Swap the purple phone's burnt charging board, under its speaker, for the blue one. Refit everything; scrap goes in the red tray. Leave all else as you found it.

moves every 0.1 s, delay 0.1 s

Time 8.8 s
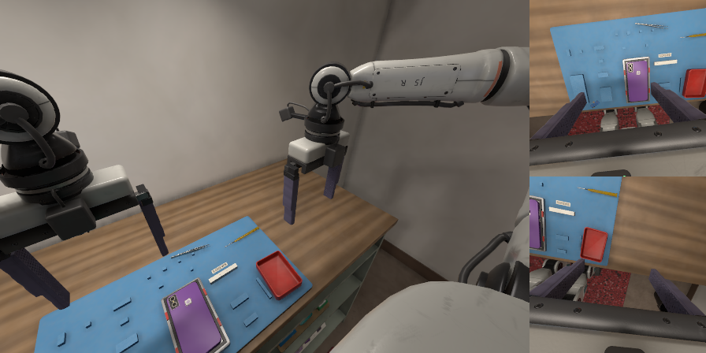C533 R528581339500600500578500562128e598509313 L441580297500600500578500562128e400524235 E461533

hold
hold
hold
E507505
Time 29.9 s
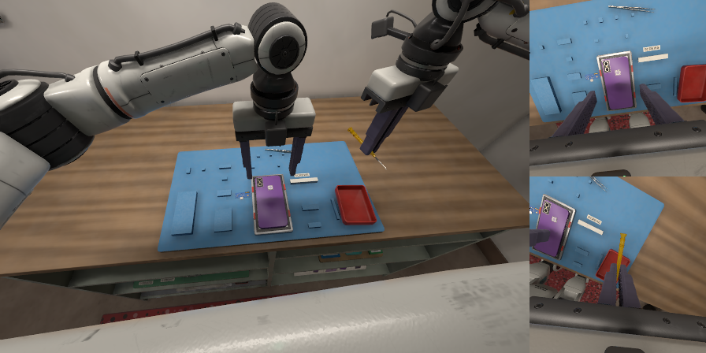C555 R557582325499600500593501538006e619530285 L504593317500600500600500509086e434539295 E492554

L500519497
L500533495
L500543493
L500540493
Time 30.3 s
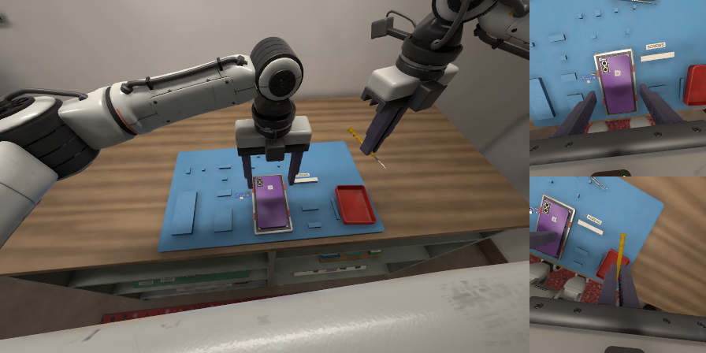C555 R557582325499600500593501538006e619530285 L504604316500600500600500509086e433544294 E492554

L500532495
L500523498
L500516500
L500509500
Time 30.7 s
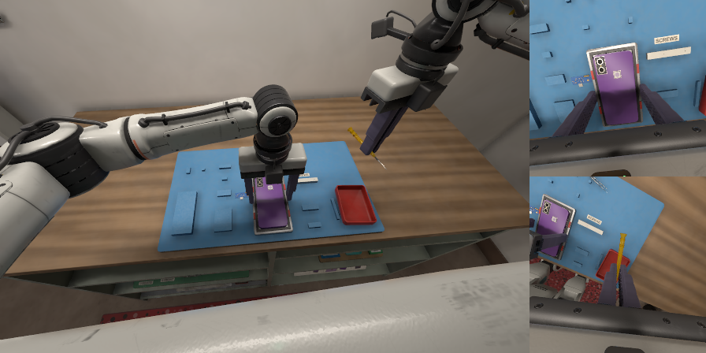C555 R557582325499600500593501538006e619530285 L504617314500600500600500509086e432552293 E492554

Le499498500
hold
hold
hold
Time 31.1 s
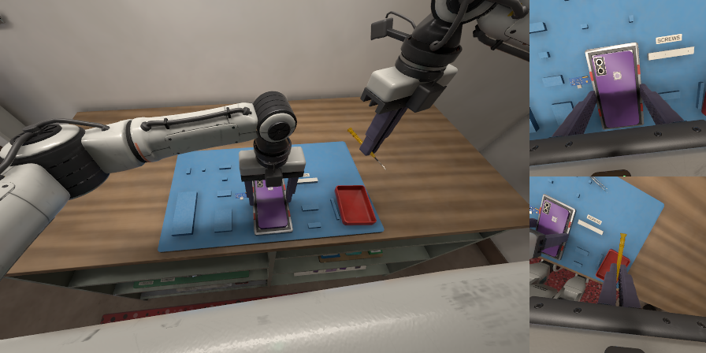C554 R557582325499600500593501538006e619530285 L504619314500600500600500509086e432553293 E492554

hold
L500500500500501500460
L500500500500501500460
L500500500500500500460
hold
L500500500500500500460
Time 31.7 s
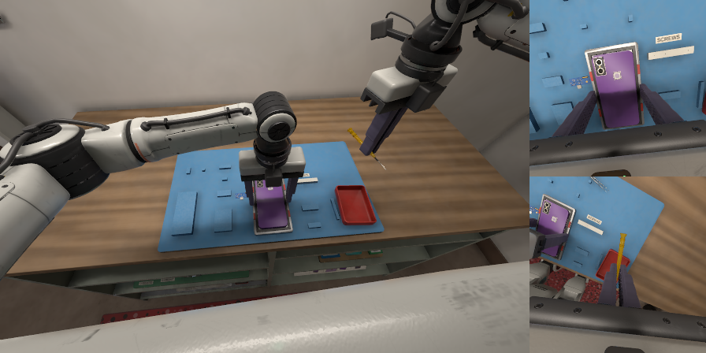C555 R557582325499600500593501538006e619530285 L504619314500600500600500509085e432553293 E492554

L500500500500500500490
L500500500500500500490
L500500500500500500490
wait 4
L500495500
L500491500
L500490500
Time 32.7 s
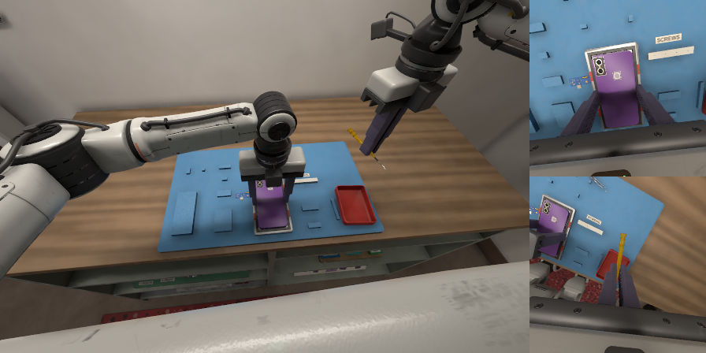C555 R557582325499600500593501538006e619530284 L504619314500600500600500509071e432553292 E492554

hold
hold
hold
L500500500
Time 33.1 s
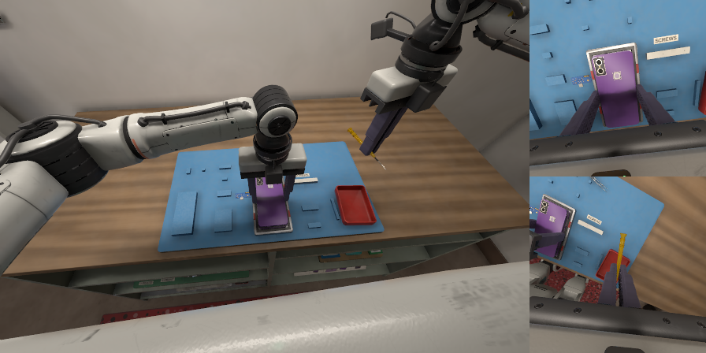C555 R557582325499600500593501538006e619530284 L504616314500600500600500509071e432552293 E492554

R500500499 L500498500
L500492500
L497485499
L481485497
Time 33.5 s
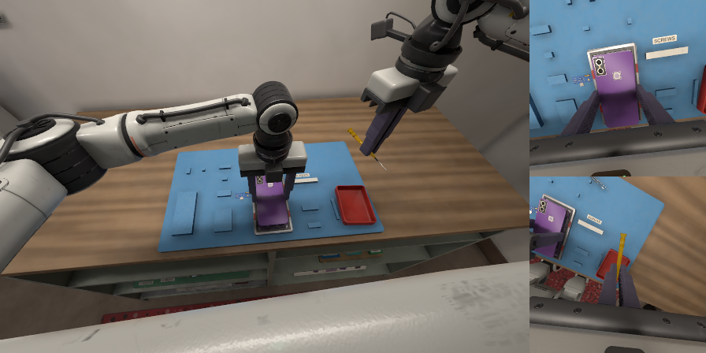C555 R557582325499600500593501538006e619530284 L504614314500600500600500509071e432551293 E492554

L462489495
L450494494
L446498493e450497484
L444500492e450495480
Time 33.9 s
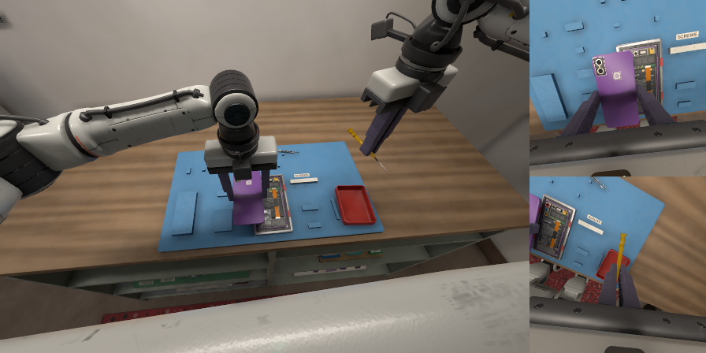C555 R557582325499600500593501538006e619530284 L487610312501600501600499509071e418549290 E492554

L444500492
L444501493
L445502493
L451508493
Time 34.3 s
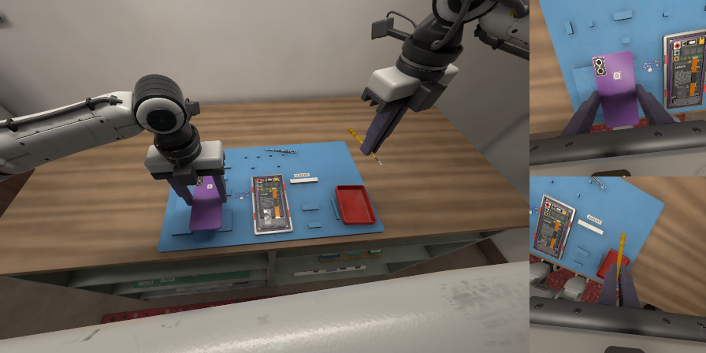C555 R557582325499600500593501538006e619530284 L462610309501600500600499509071e396548279 E492554

L461515495
L478519497
L493519499
L500516501
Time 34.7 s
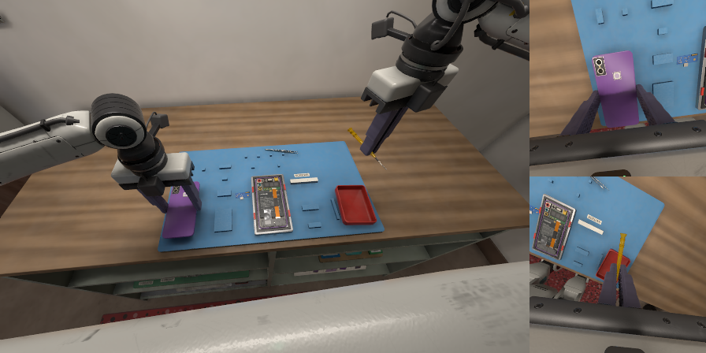C554 R557582325499600500593501538006e619530284 L449616307500600500600500509071e384549268 E492554

L501512501
L500507500
hold
hold
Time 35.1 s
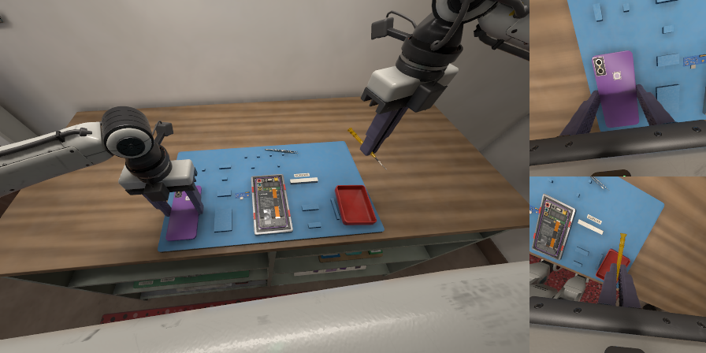C555 R557582325499600500593501538006e619530285 L448620307500600500600500509071e384552268 E492554

L500501500500500500515
hold
hold
hold
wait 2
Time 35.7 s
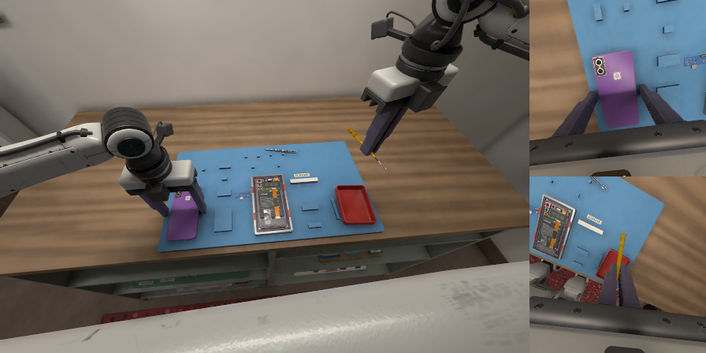C555 R557582325499600500593501538006e619530284 L448621307500600500600500509086e384552268 E492554

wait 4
L500494500
L500485500
R497500500501499501500 L502472501500500498500
R491499500501497502500 L506457504498500496500e499479505
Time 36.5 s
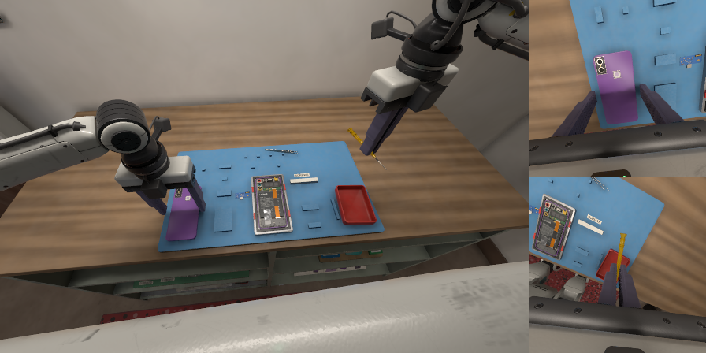C555 R557582325499600500592501538006e619530284 L449614307501600500600499509086e384549268 E492554

R480499500503493505500 L512454510496500492500e504480509
R469499500505488509500 L520462515493500488500
R461499500507485511500 L525470518491500484500
R456498500509484511500 L525472519491500483500
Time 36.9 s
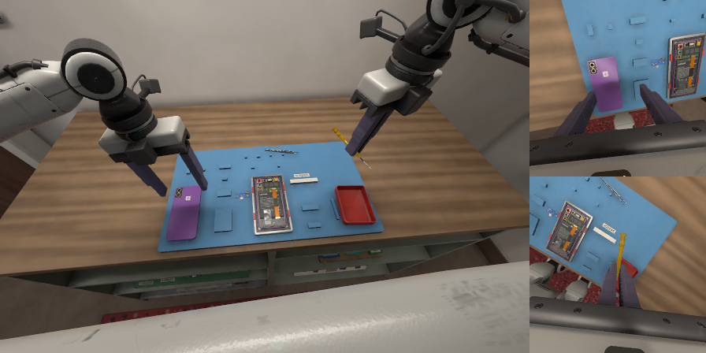C554 R547582325490599505586507550006e618531286 L455598312515599492599486509086e386544271 E492554

R455497500510484511500 L525472519492500484500
R455497500511484512500 L525472519492500484500
R456497500511484511500 L525472519492500483500
R455497501512484510500e492504508 L525472519492500484500
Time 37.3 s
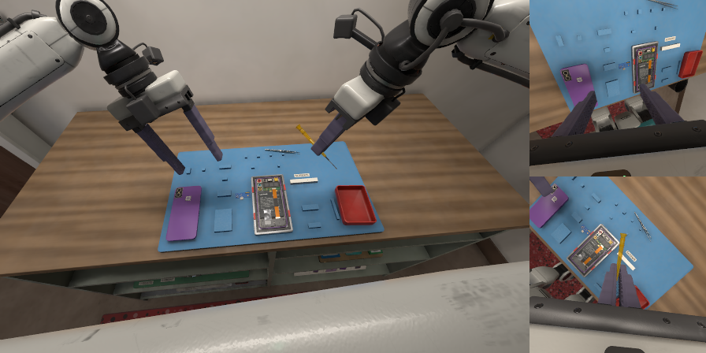C555 R525581325469594516567510573006e615534289 L468584321542588478591460513086e394544279 E492554

R456497500512485510500 L524471519492500484500
R459496500512487510500 L524470519492499484500
R466497500511489508500 L524470519492499484500
R476498499508492505500 L523471519492500484500
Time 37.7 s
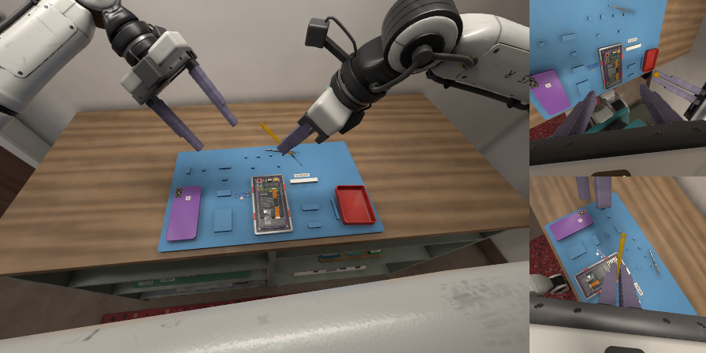C555 R509579325454586523552504586006e612536292 L477573328559574469580444519086e402543284 E492554

R487499500505496503500 L519476516493500487500
L514483511495499491500
L508491506498499495500
L503496503
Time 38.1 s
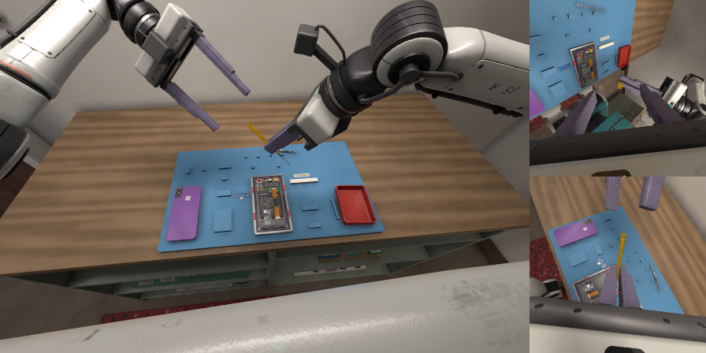C555 R504579325450582526547500588006e610537293 L484563334571559462569433525086e414542290 E492554

hold
L499500501500500500500
L499501500
hold
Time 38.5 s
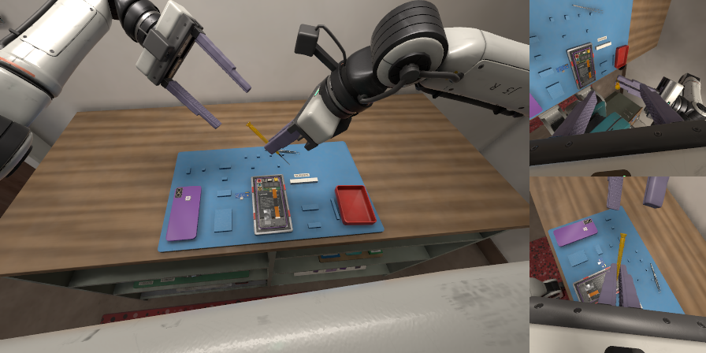C555 R504579325450583526547500588006e610537293 L485563335572559462569432525086e415541290 E492554

L502502499500500500460
L507506497500500500460
L512510494500500500460
L515513492500500500460
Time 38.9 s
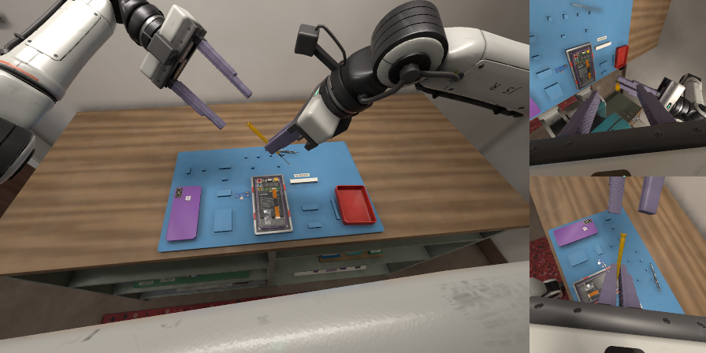C555 R504579325450583526547500588006e610537293 L487564334572559462569432525063e415542290 E492554

L517514491500500500474e496508497
L518514490e497509497
L516513491
L514511493
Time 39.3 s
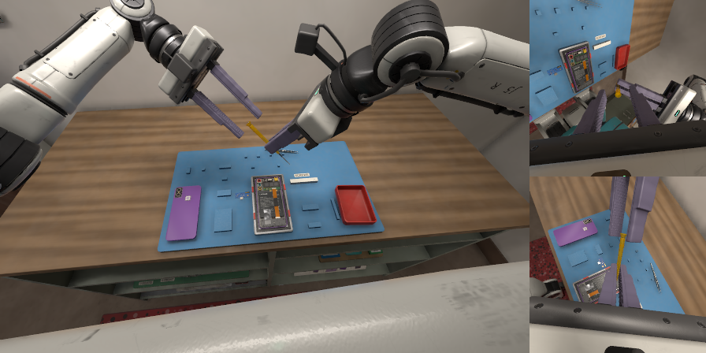C555 R504579325450583526547500588006e610537293 L494570330572559462569432525036e414546289 E492554

L509507496
L504503498
hold
hold
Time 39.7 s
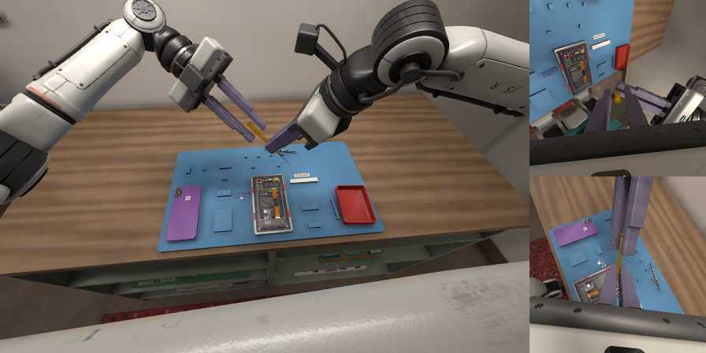C555 R504579325450583526547500588006e610537293 L498573328572559462569432525026e414549289 E492554

hold
L500500500500500500474
hold
hold
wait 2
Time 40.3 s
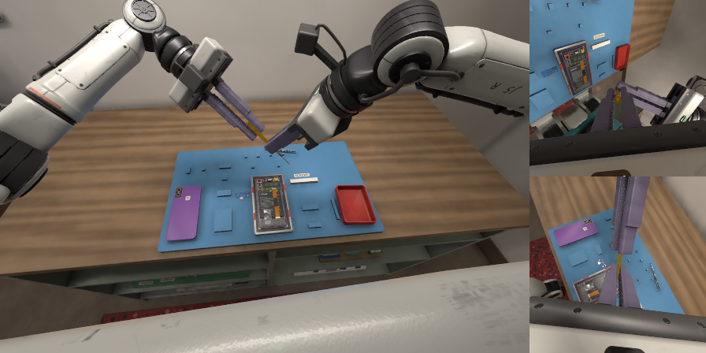C555 R504579325450583526547500588006e610537293 L498573328572559462569432525011e414549289 E492554

hold
hold
hold
R500499500500500500514
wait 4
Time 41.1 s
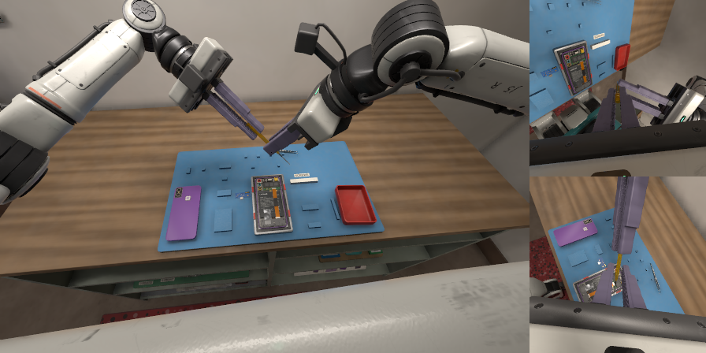C555 R504579325450583526547500588020e610537293 L498573328572559462569432525010e414549289 E492554

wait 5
R502497499
R506490497
R513482494498501502500
R521476491494504505500
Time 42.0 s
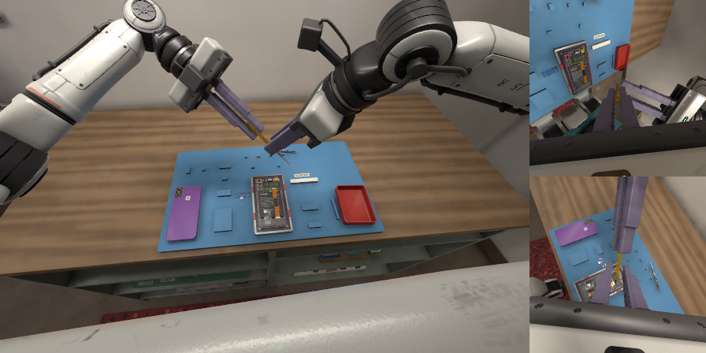C555 R505577324450583526547500588020e611536293 L498573328572559462569432525010e414549289 E492554

R523485494489508510500 L500500499502501500500
R517507500483512516500 L501501497507505500500
R511522504478515519500 L502502494514511499500
R510526506476515519500 L504503491522517498500
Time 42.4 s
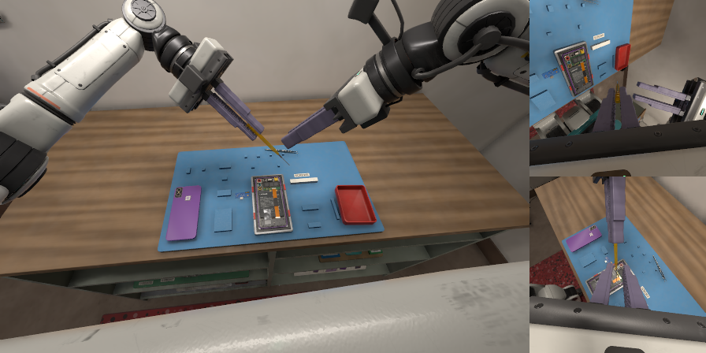C554 R513572322440578520555522581020e621538282 L498573328571560463569431519010e414549289 E492554

R510526505475514518500 L504504488527522498500
R510526505474512517500e508511484 L504504486529525499500
R510526505472511516500e504511490 L504504486528526500500
R511525506471510515500 L504504487527528500500
